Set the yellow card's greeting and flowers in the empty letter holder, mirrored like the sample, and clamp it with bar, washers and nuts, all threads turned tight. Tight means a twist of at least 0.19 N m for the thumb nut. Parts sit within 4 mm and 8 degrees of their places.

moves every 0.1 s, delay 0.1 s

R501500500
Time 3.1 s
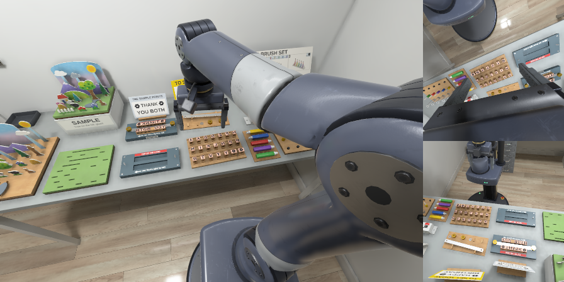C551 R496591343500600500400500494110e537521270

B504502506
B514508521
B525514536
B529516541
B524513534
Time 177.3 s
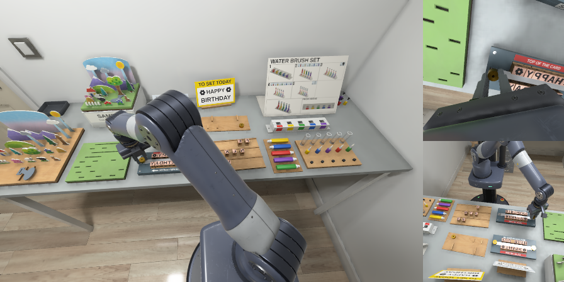C551 R427660357500600500583500556023e483555311

hold
hold
R501501499500524500500
R501501499500548500500
R501501499500558500500
R501501499500559500500
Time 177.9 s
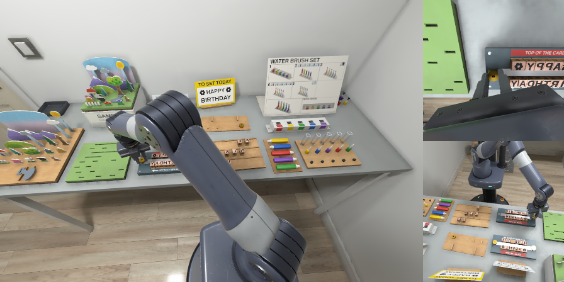C551 R427660357500600500597500525023e483555312

R501501499500559500500
R501501499500559500500
R501501499500558500500
R501501499500558500500
R501501500500559500500
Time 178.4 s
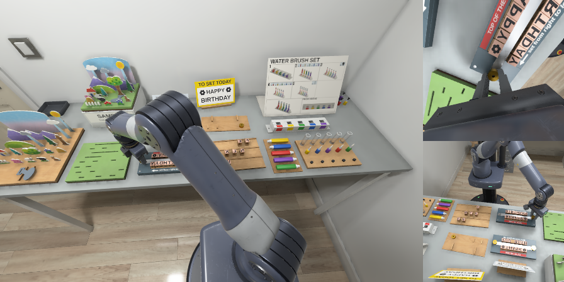C551 R427660357500600500567500426023e483555312

R501501500500559500500
R501501500500560501500
R501501500500559501500
R501501500500558500500
R501501500500558500500
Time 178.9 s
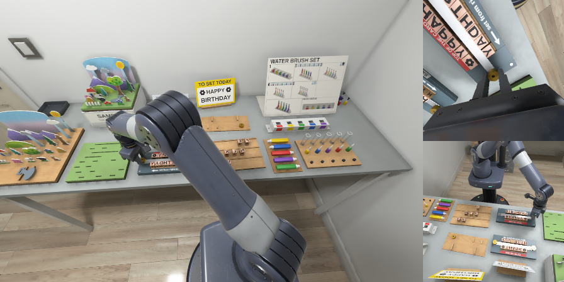C551 R427660357500600500464500407023e483555312

R501501500500558500500
R501501499500559500500
R502501499500559500500
R502501499500559500500
R502501499500558500500
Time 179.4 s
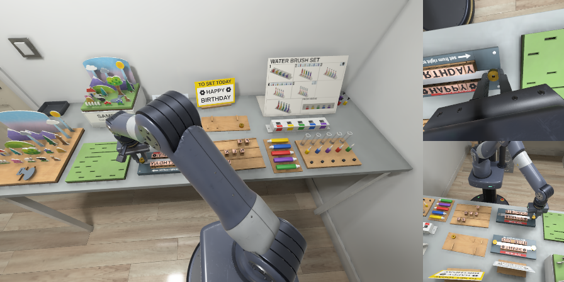C551 R427660357500600500401500489023e483555312

R502501499500558500500
R502501499500560500500
R502501499500559500500
R502501499500558500500
R501501499500559500500
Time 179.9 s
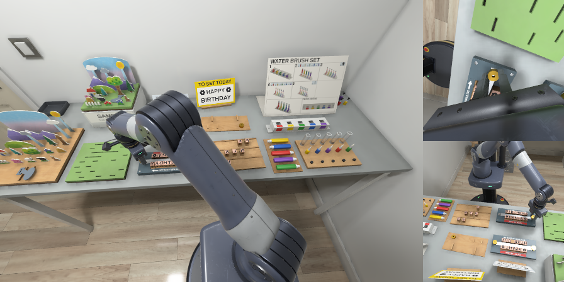C551 R427660357500600500445500583023e483555312

R501501499500560500500
R501501499500551500510
R501501499500510500508
R501501499500466500500
R501499500500446500500
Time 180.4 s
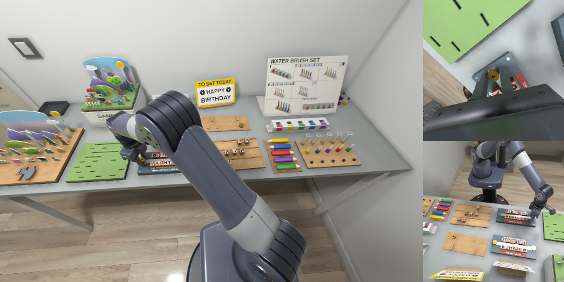C551 R427661357500600500520500598032e483555312

R501499500500442500500
R501499500500442501500
R501499499500442501500
R501498500500442500500
R500499500500442500500
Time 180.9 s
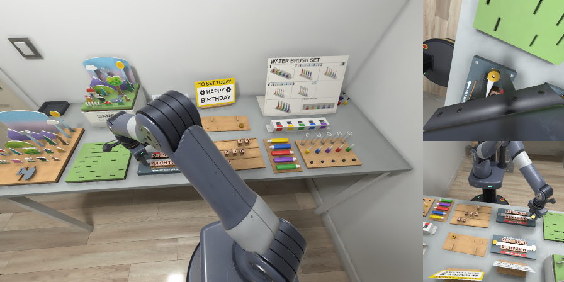C551 R427661357500600500425500566031e483555312

R500499499500442500500
R501499499500441500500
R501499499500442500500
R501500500500442500500
R501500500500443500500
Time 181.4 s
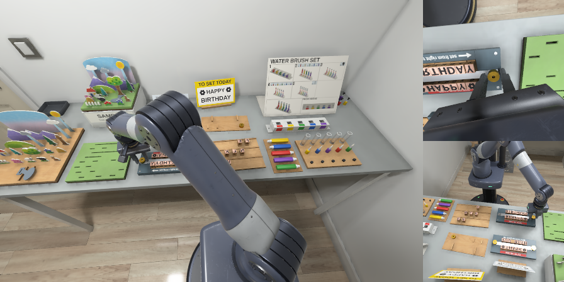C551 R427660357500600500407500463031e483555312

R501499500500442500500
R501499499500443500500
R501499499500442500500
R501499499500441500500
R501499499500441501500
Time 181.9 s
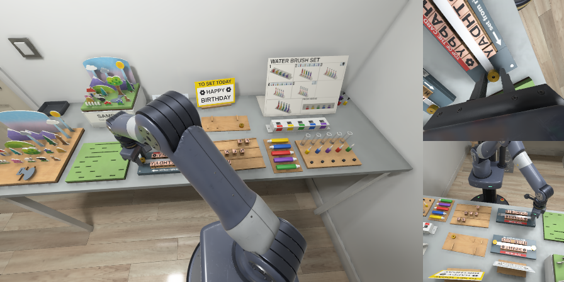C551 R427661357500600500489500401031e483555312

R501499499500442501500
R501499500500442500500
R501499500501442500500
R501499500500442500500
R501499499500442500500
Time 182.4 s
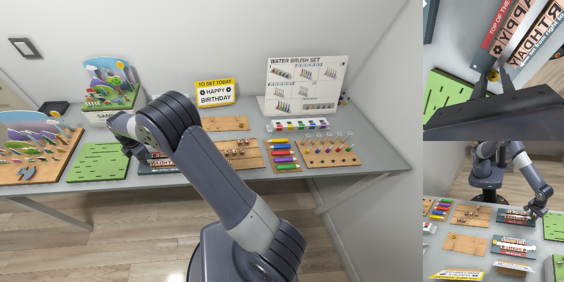C551 R427661357500600500584500446031e483555312

R501499500500442500500
R501499499500443500500
R501499500500446500500
R501500499500466500500
hold
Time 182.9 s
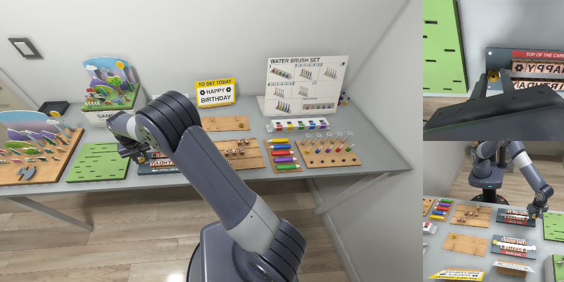C551 R427661357500600500588500547031e483555312

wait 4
R501499500
hold
hold
hold
R501499500500524501469
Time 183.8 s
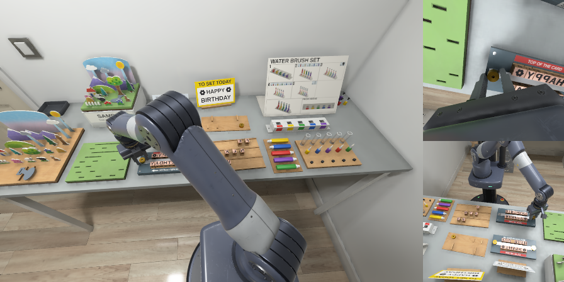C551 R427661357500600500583500556031e483555312

R501499500500548501500
R501499499500558500500
R502499500500558499500
R502499500500557500500
R502499499500558500500
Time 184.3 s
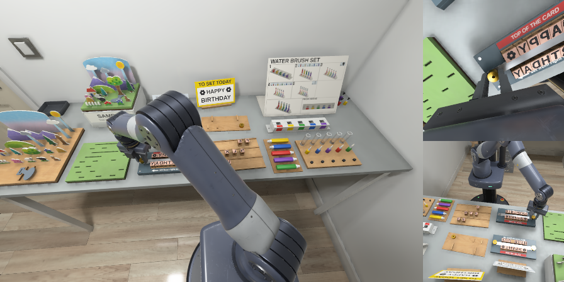C551 R427661357500600500595500470023e483555312

R502499499500558500500
R502499499500559499500
R502499499500558499500
R501499499500558500500
R501499499500558500500
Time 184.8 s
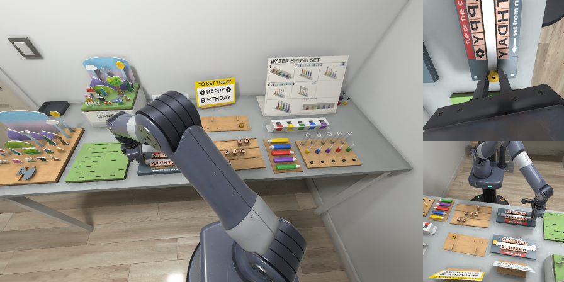C551 R427661357500600500517500401023e483555312

R501499500500558500500
R501499500500557501500
R501499500500558500500
R501499500500559500500
R501499500500559500500
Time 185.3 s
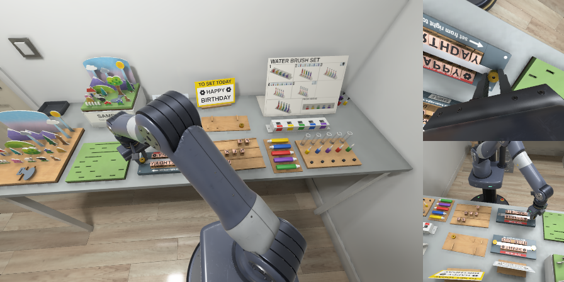C551 R427661357500600500420500439023e483555312

R502499500500557500500
R502499500500559500500
R502499500500559500500
R502499500500559500500
R502499500500559500500
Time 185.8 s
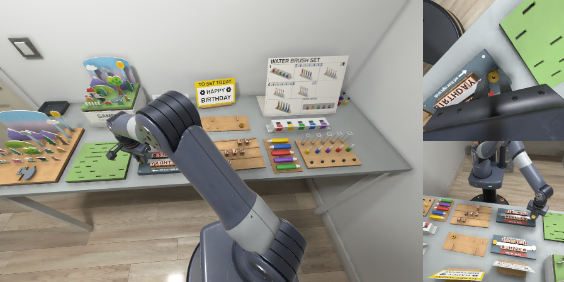C551 R427661357500600500410500543023e483555312

R502499500500557500500
R503499500500558500500
R503499500500558500500
R503499500500557499500
R503499500500550499510
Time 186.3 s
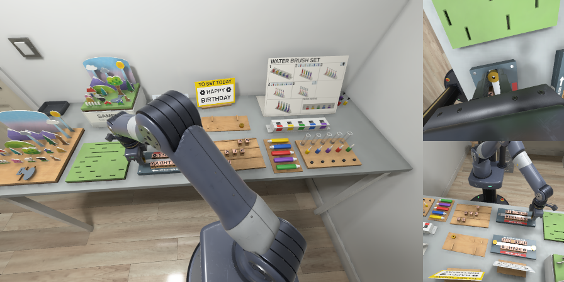C551 R427661357499600500496500600023e483555312

R503499499500510499508
R501499499500467500500
R500499499500447500500
R501499500500442500500
R501499500500441500500
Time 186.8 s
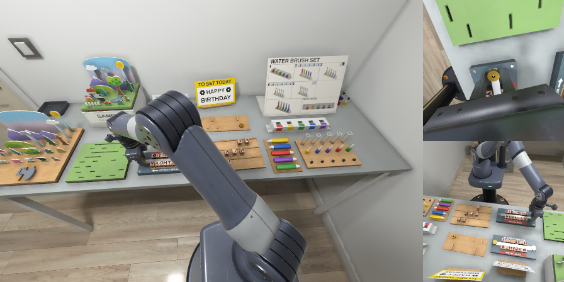C551 R427661357500600500471500596031e483555312

R501499500500441500500
R501499499500442500500
R501499499500441500500
R501499499500442500500
R501499500500442500500
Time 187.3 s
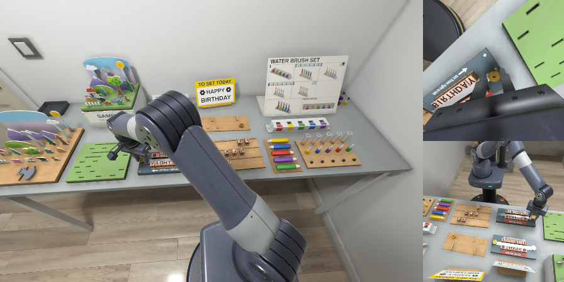C551 R427661357500600500401500517031e483555312

R501499500500443500500
R501499500500443500500
R501499499500442500500
R501499499500441500500
R501499499500442500500
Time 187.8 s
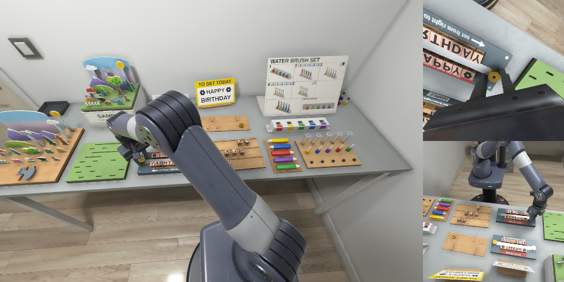C551 R427661357500600500440500420031e483555312

R500499500500443500500
R500499500500442500500
R501500499500442500500
R502500499500443500500
R501499499500442500500
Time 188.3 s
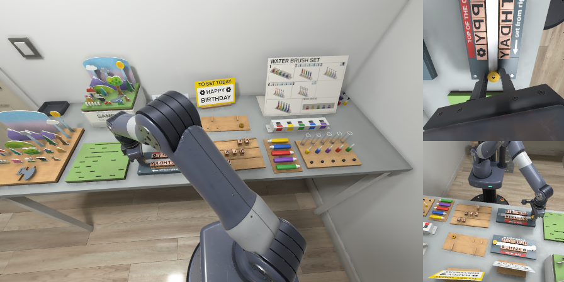C551 R427661357500600500543500410031e483555312

R501499500500442500500
R501499500500443500500
R501499500500442500500
R501499499500442501500
R501499499500442501500
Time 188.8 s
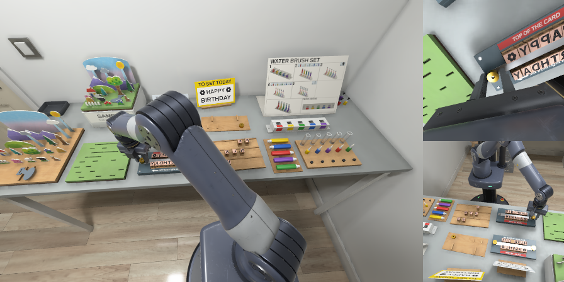C551 R427661357500600500600500497031e483555312

R501499500500447500500
R500499500500466500500
R501499499500487500500
R501499499
hold
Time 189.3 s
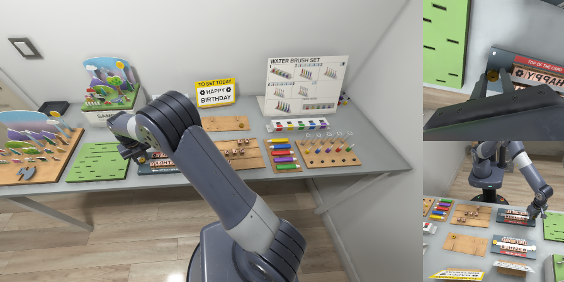C551 R427661357500600500582500557031e483555312

R501499499500505500469
R501499499500525500500
R501499500500546500500
R502499500500556500500
R502499501501559500500
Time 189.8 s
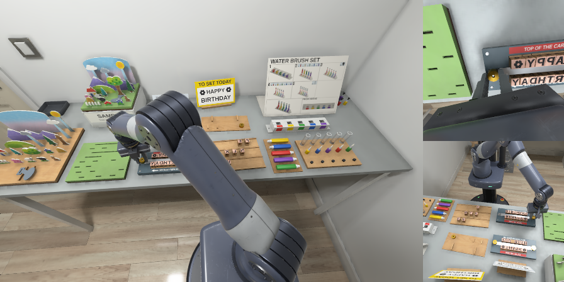C551 R427661357500600500599500514024e483555312

R502499500501558500500
R502499500500558500500
R502499499500558500500
R502499500500558500500
R502499500500559500500
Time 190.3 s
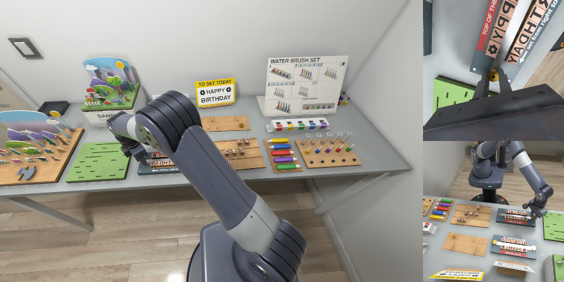C551 R427661357500600500558500418023e483555312

R502499500500558500500
R502499499499559500500
R502499499499559500500
R502499500500558500500
R502499500500558500500
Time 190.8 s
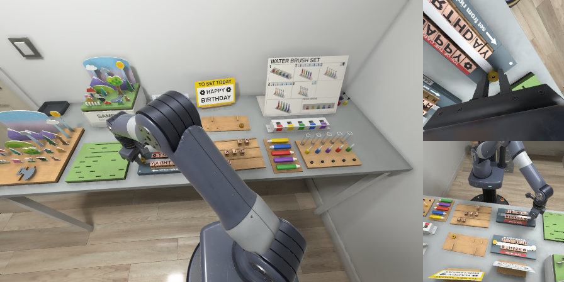C551 R427661357500600500453500412023e483555312

R502499500500558500500
R502500500500558500500
R502499500500558500500
R502499500500559500500
R502499500500558500500
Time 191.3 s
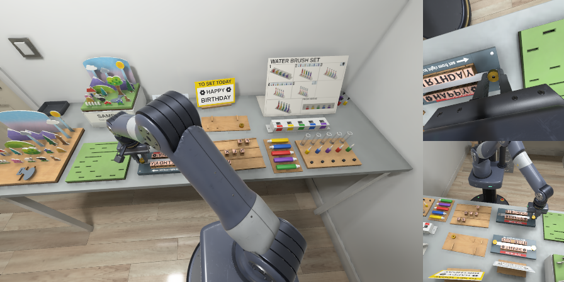C551 R427661357500600500400500501023e483555312

R502499500500557500500
R502499500500557500500
R502499500500558500500
R502499500500559500500
R502499500500559500500
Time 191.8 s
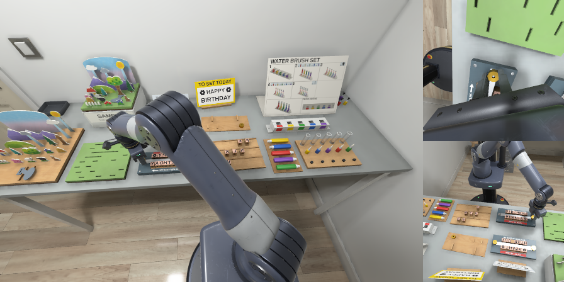C551 R427661357500600500454500589023e483555312

R502499500500558500500
R502499500500550500510
R502499500500510500508
R502499499500466500500
R501500499500446500500
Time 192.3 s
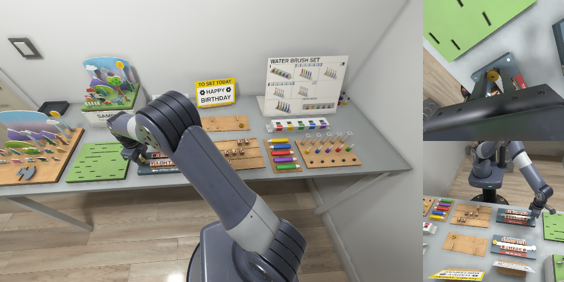C551 R427661357500600500512500599031e483555312

R500499499500443500500
R500499500500442500500
R501499500500442500500
R501500499500441500500
R501499499500442500500
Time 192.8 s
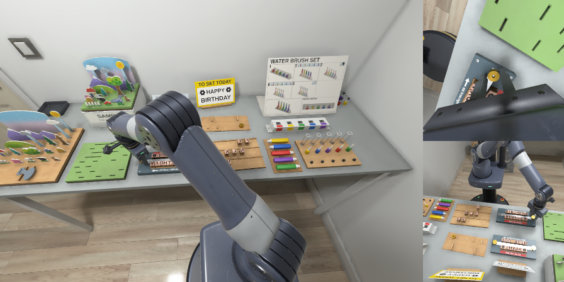C551 R427661357500600500418500557031e483556312

R501499499500442500500
R501499500500442500500
R501499500500442500500
R501499500500442500500
R501499499500442500500
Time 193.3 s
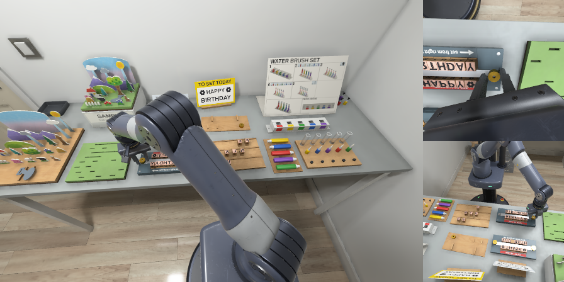C551 R427661357500600500412500453031e483555312

R501499499500442500500
R501499499500442500500
R501499500500443500500
R501499500500442500500
R501499500500441500500
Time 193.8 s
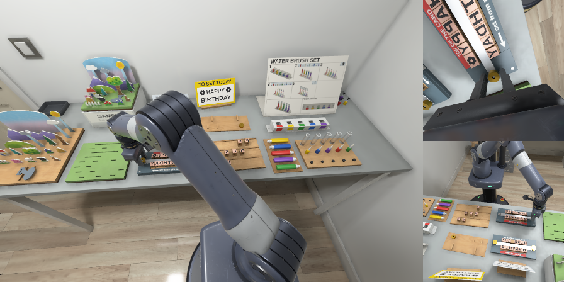C551 R427661357500600500501500400031e483555312

R501499499500443500500
R501499499500443500500
R501499499500442500500
R500499500500442500500
R501500500500441500500
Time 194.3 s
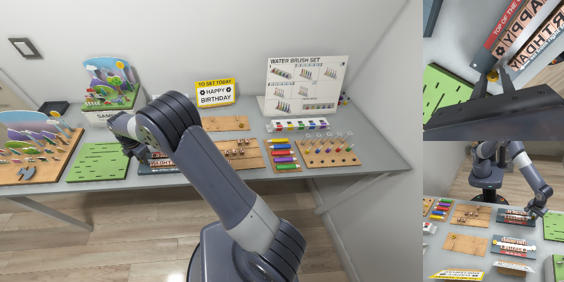C551 R427661357500600500589500454031e483555312

R501500499500441500500
R501499499500442501500
R501499499500446501500
R501499500501466500500
hold
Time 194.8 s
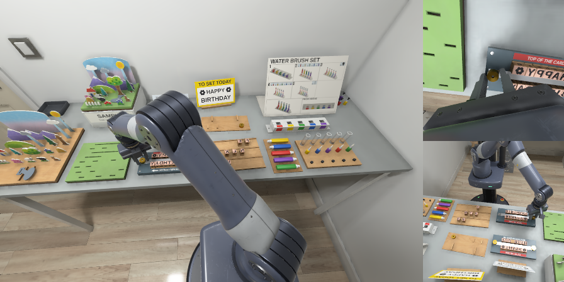C551 R427661357500600500585500553031e483555312

R501499500500498500500
R501499499
hold
hold
R501499500
R501499500500513500469
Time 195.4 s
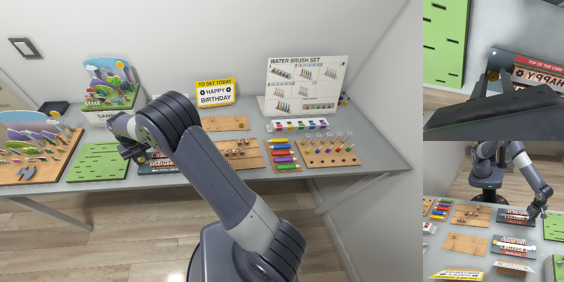C551 R427661357500600500582500557031e483555312

R501499500500537500500
R501499499500553500500
R502499500500557500500
R502499500500558500500
R502499500500559500500
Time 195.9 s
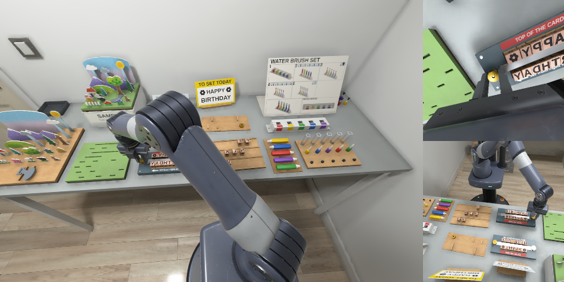C551 R427661357500600500598500481024e483556312

R502499500500558500500
R502499500500558500500
R502499500500558500500
R502499500500559500500
R502499500500558499500
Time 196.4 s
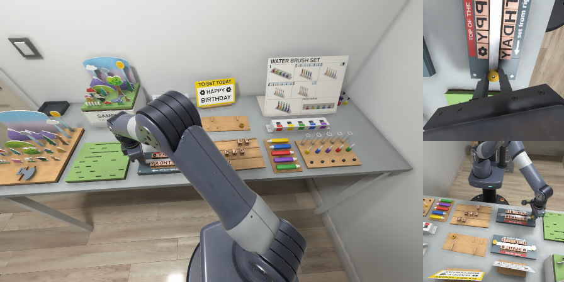C551 R427661357499600500529500404024e483555312

R502499500500558499500
R502499500500550500500
R502499499500535500500
R502499499500524500500
R502499499500519500500
